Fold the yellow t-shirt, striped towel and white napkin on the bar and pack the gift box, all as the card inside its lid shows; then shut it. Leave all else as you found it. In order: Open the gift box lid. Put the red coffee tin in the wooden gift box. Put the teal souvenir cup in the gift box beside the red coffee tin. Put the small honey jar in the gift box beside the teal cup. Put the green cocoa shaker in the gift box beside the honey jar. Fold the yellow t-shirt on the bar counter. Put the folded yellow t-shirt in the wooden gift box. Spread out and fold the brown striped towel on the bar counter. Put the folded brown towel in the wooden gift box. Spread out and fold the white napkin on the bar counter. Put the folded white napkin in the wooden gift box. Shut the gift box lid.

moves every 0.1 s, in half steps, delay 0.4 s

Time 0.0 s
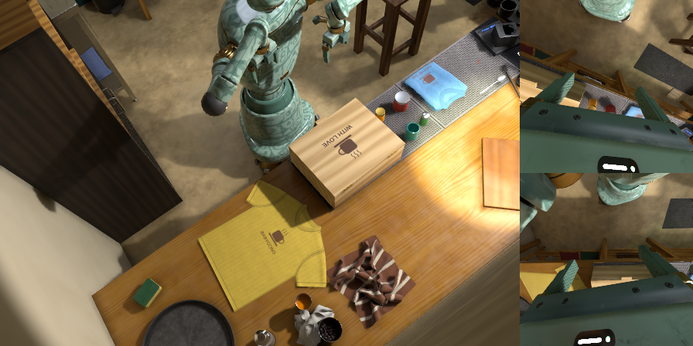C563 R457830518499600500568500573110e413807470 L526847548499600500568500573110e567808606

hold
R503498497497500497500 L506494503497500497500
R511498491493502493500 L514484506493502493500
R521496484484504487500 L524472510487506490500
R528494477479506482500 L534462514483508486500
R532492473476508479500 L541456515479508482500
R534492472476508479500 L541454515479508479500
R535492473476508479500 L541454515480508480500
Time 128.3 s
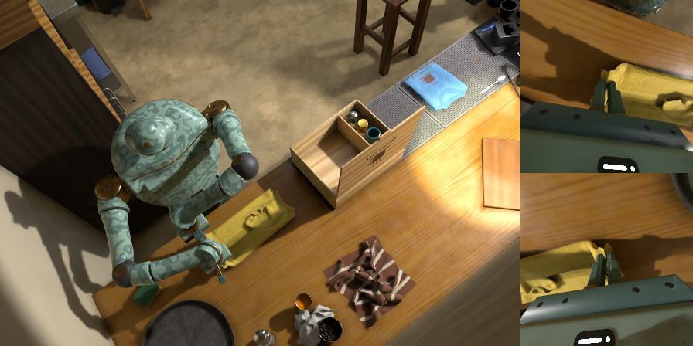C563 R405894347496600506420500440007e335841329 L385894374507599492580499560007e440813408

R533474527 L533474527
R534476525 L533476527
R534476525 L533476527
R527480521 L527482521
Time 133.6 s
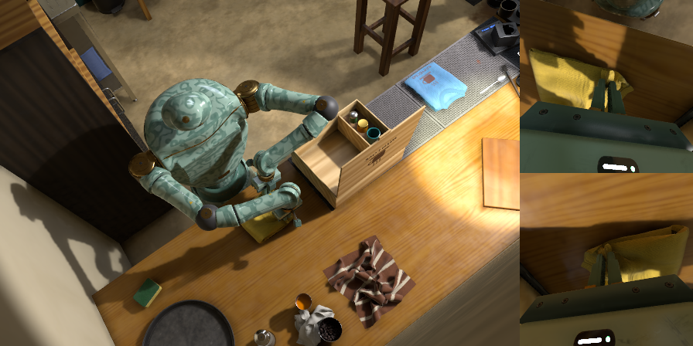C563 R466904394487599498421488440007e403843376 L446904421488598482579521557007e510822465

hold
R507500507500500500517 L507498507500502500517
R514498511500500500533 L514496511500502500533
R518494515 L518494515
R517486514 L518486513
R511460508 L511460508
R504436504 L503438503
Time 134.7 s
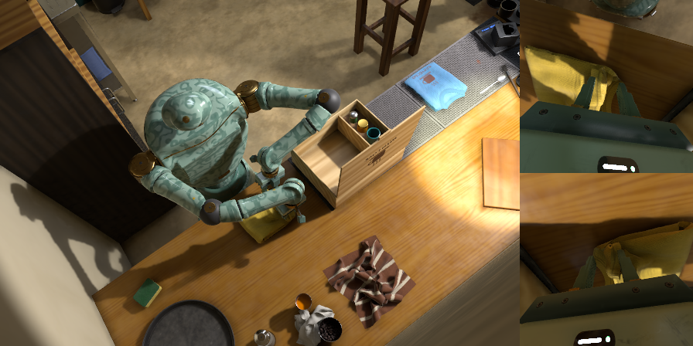C563 R470900397487599498421488440040e407840380 L450900424487598482580521557040e512820472

hold
hold
R484494490 L503492500501492501500
R467486479500500497500 L507482501503484503500
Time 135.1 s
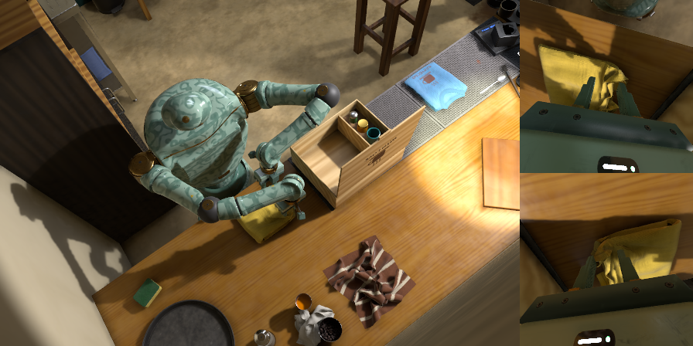C563 R470894397487599498421488440040e407836380 L450894424488598482580521557040e512816474

R448476465503500494500e447498437 L511472503503474506500
R435468458504500493500 L514466506504468507500
R429466452503500492500 L517462506504464507500
R426466452501500493500 L518460504506464506500
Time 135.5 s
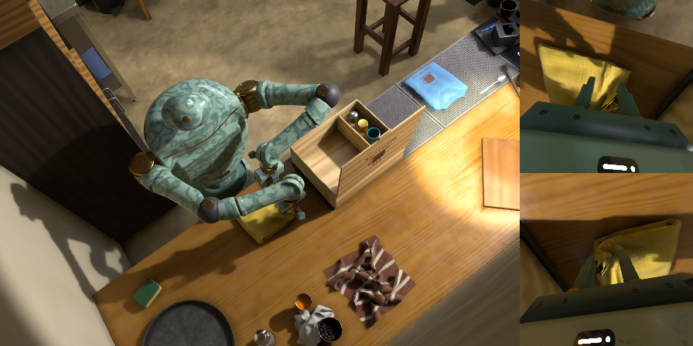C563 R469894397487599498421488440040e406836379 L451894424488598482579521558040e512816474

R425466451503500494500 L517462506506464506500
R428468454504500493500 L517464503506464506500
R431472462501500493500 L516468496507456507500e499486516
R433478473500500494503 L513472487507448507503e494482503
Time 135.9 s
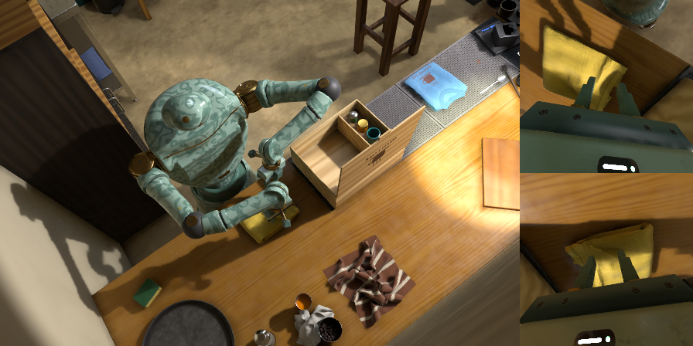C563 R457888388492600500420494440040e392835365 L454887424487597482563522574040e513815480

R438482483500500494500 L513478479510440507500
R441486492497500494500 L511482472513436507500
R441490495497500494500 L511486469514432508500
R442490496497500494500 L511486469513432507500
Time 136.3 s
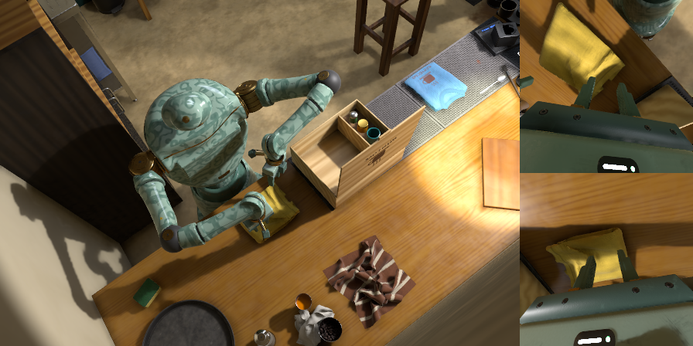C563 R442882379498600502420499440040e375833354 L457880425487598483539521590040e513812485

R441490497497500494500 L510484470513430507500
R441488497496500493503e436508490 L508484469511432508503
R442490496496500493500 L508484469511432508500
R443492497497500494500 L510486467513432507500
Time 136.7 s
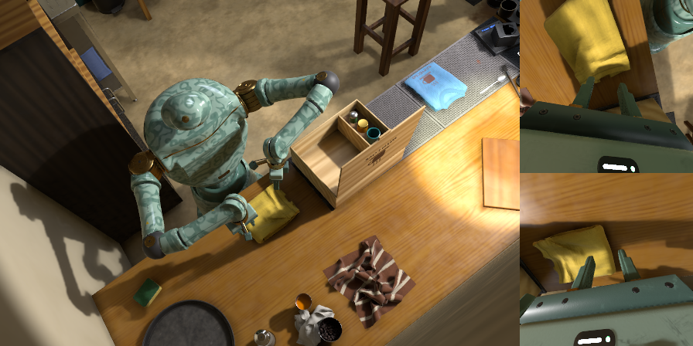C563 R430879376503600500420502440043e361832349 L460876419489598486494513599043e512810482

R458494506496500496500 L503490463511432506500e484488468
R470498519494500497500 L494496458511430503500
R482502527494500497500 L488500452513430501500
R487504530494500497500 L486504452513430501500
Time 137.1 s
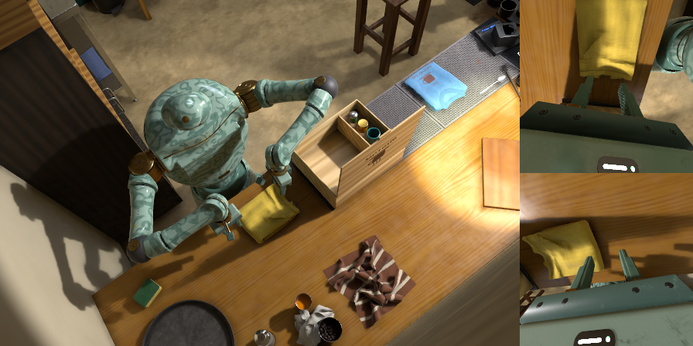C563 R418877375508600498420505440046e347834347 L462873413489599490446503584046e510809476

R489504531493500499500 L483504449511430500500
R489504534493500499500 L484506451511430500500
R489506534493500499500 L484504451511432500500
R490506533492500497500 L481506451511432500500
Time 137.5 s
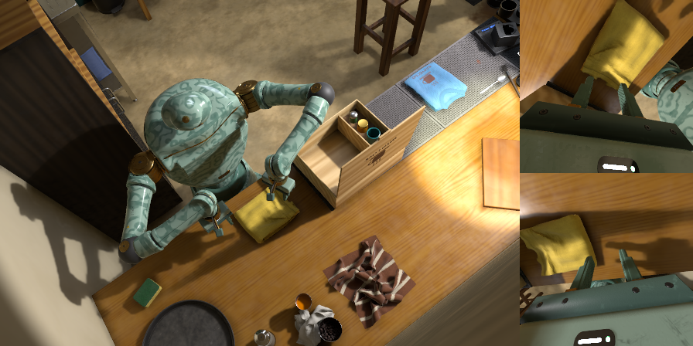C563 R411876378511599494420506440046e341834347 L462872404490599494412494548046e506808467

R494506531 L476508451510436499500
R502510533496500499500 L469514452510442499500
R514516534497502500500 L455526455508456497500
R527522535496502501500 L440538455507468496500
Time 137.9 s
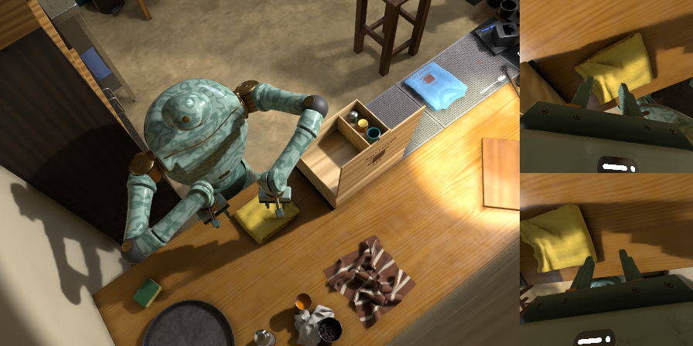C563 R408877384513599489420504440046e344834347 L459873393491600499400491498046e500808455

R534524534497500503500 L432542455507474496500
R534524531 L432540458506476497500
R527520527500500503500 L443532466504480499500
R518514521 L459524476503486497500
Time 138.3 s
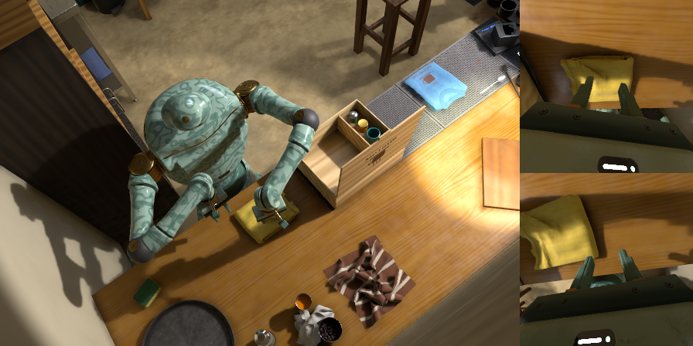C563 R409880391514598485420502440046e351834347 L452876383492600504409494458046e491811443

R511506511 L479512487
hold
L497500500499500501500
L499500501
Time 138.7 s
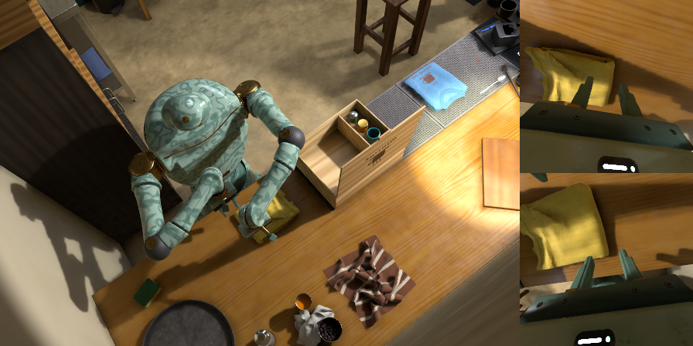C563 R415885397512598483420500440046e364836350 L439884374493599508418499442046e478817431

R499502501 L501500501
R503512503 L506510506
R509524506 L510524510
R514540508503500500500 L514540514
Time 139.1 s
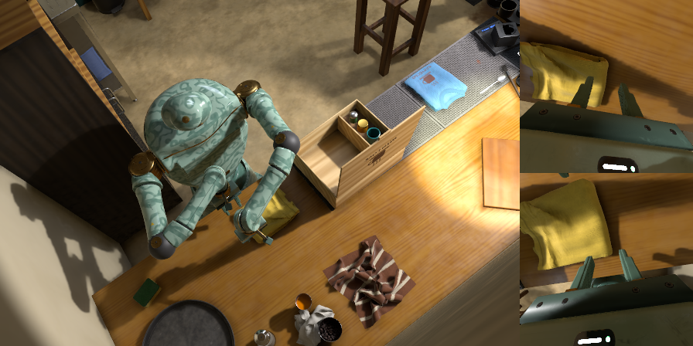C563 R417886399512598483420499440046e366836350 L437886372494599509420500440046e475818429

R517552511504502501500 L518552515
R513560510 L516558515
R510560507501500501500 L513558513
R506550506 L504548507499502499500
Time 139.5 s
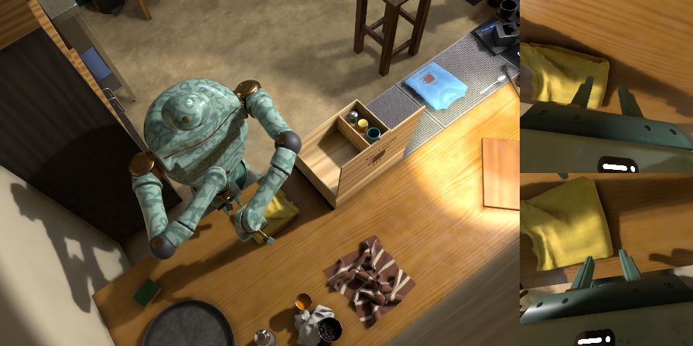C563 R418888399512598484420499440046e367838351 L438889373493599509420500440046e477820430

R501536501 L500536503
R499518501 L499518501
L499506501
hold
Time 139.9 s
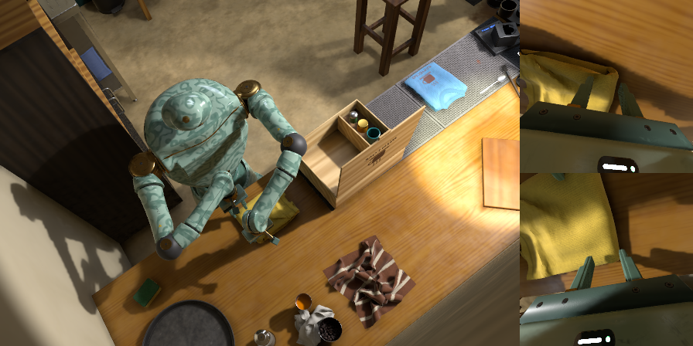C563 R421900401510598485420500440046e369846352 L441900376493599509420500440046e481826430

hold
hold
R500504500 L499504501
R501514499 L499514501
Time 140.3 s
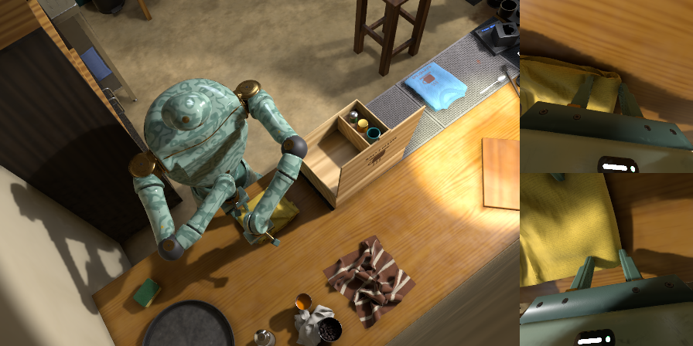C563 R421905401510598486420500440046e369849352 L441905376494599508420500441046e481829430

R503518497 L499516501
R503514497 L500512503
R500508500 L500506503
R500506500
hold
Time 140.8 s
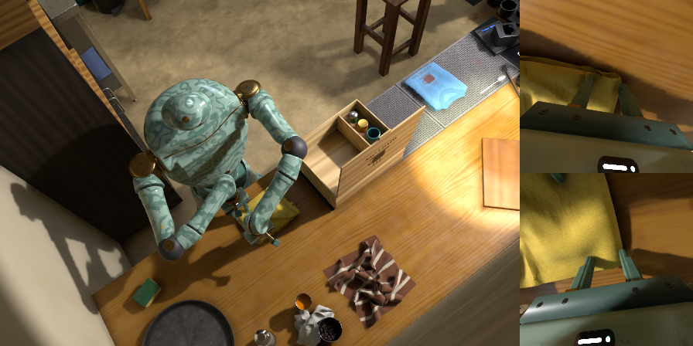C563 R421907401510598486420500440046e369850352 L441907376494599508420500441046e481830430

L499506501
hold
hold
R501506501500500500495 L500506503500500503494
R503506503 L504506504
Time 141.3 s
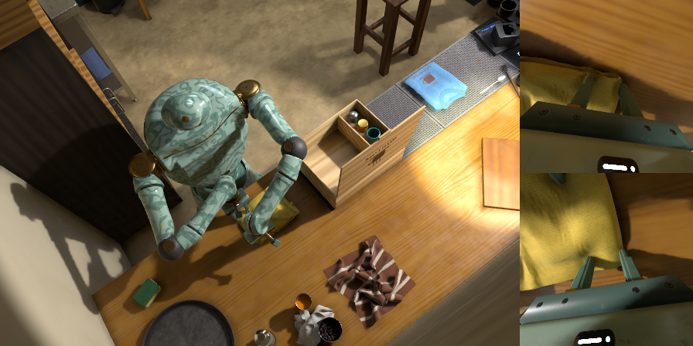C563 R421908401511598486420500440045e369851352 L441908376494599508420500441046e481830430

R506506503500500500493 L506506506500500500493
R506504503 L506506506
R504506504501500501494 L506506506500500500494
R506506506 L509506506
R506504506500500500493 L507506504499498501494
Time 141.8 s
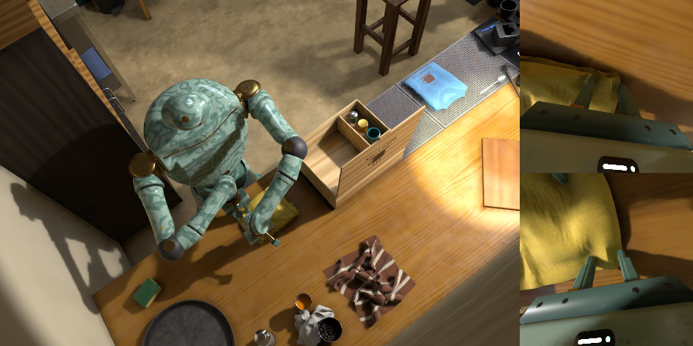C563 R421908401511598486420500440041e369851353 L441908377493599508420500441040e481830430

R507506504 L509506506
R507506504500500500493 L507506504500500500493
R507504507 L509506506
R509506506501500501491 L509506506500500500491
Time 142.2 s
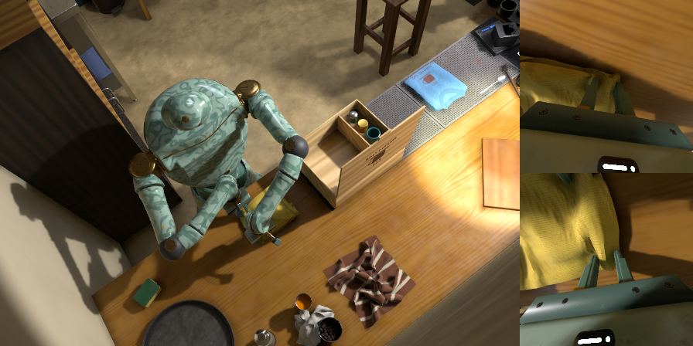C563 R422908402511598486420501440029e370851353 L442908378494599508419500441028e482830431

R510506507501500501491 L513506510500500500491
R510506507500500500494 L511508508500500500494
R506506506500500500494 L510508504500500500494
R503506503500500500495 L506506503500500500495
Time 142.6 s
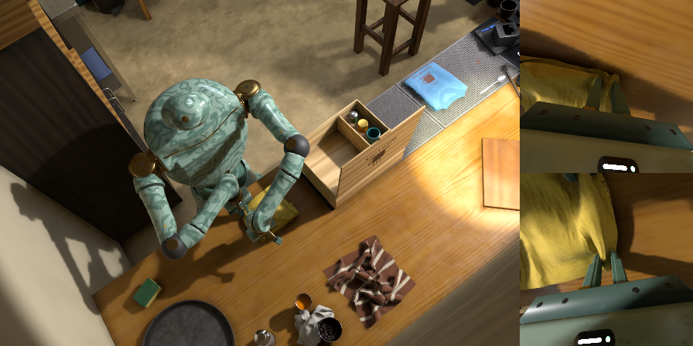C563 R424908403511598486420501440017e372851354 L443908378494599508420500440018e483830432

R501506501500500500495 L504506501501500499495
R501506501500500500495
hold
hold
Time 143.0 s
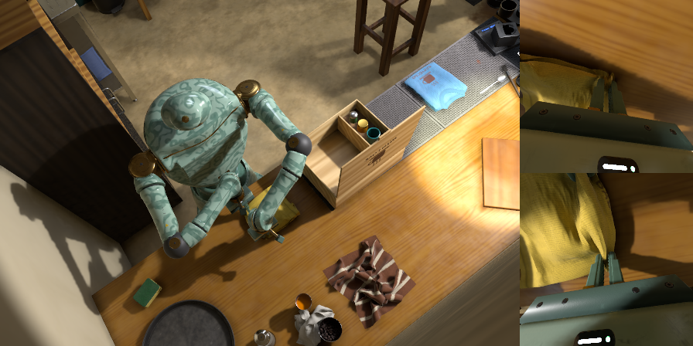C563 R425908404511598486420500440010e374851354 L444908380493599508420499440009e485830433

hold
R504494504 L504496501
R507480507503502500500 L507482501
R511462511 L510464504500502500500
R513448516501502501500 L511450506
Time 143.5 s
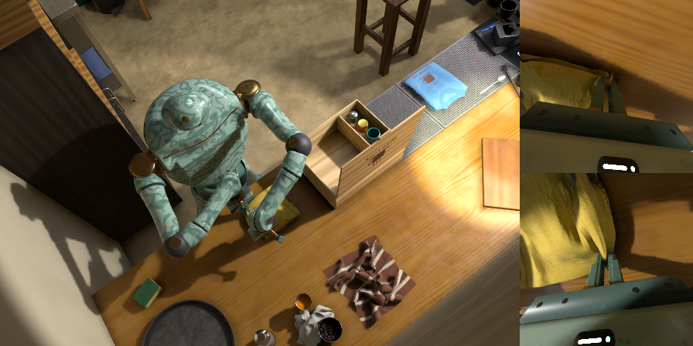C563 R425908404511598485420500440009e374851355 L444908380493599508420500440009e485830433

R517442517 L514444508499502499500
R520444517 L520446514
R521446518 L523446517
R521446518 L524446518501498499500
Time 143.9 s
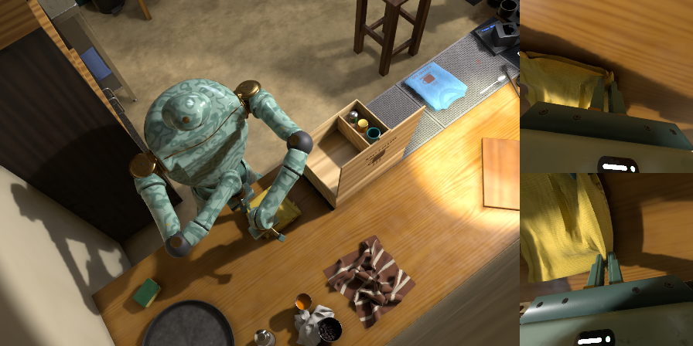C563 R427903405511598486419501441009e376849355 L446903380493599509419500441008e486827434

R521446518500498500500 L524446518
R521448518 L524446518
R521448518500498500500 L524446518501498501500
R521446518500496500500 L524446518
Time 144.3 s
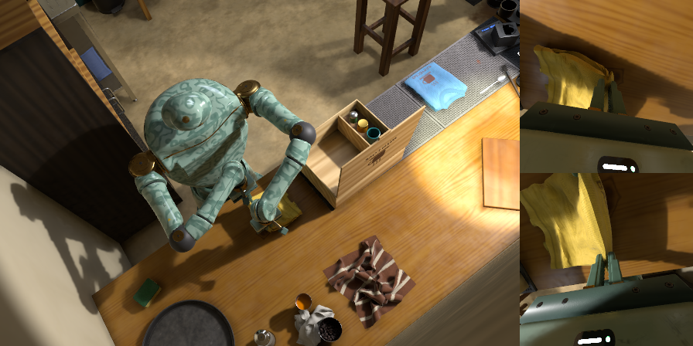C563 R431891408510599486419500442009e382841357 L450891383494600508419500441008e489820438

R518446515500494500500 L523446517500496500500
R516446513501494499500 L523446517500494500500
R516444513501494499500 L521444518501492501500
R516444513500494500500 L521446518503492500500
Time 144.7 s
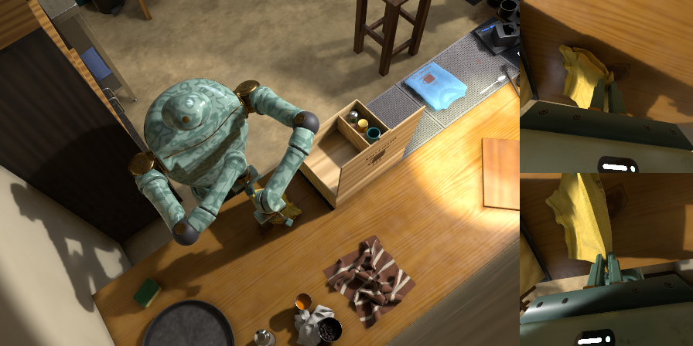C563 R436880412510599486420500440009e387834361 L455880387494599508420500440008e492813444

R516446513500492500500 L523446517503492500500
R513448510500492500500 L521446515501492501500
R507454504500486500500 L517454517501486501500
R500466497500478500500 L514466517501478501500
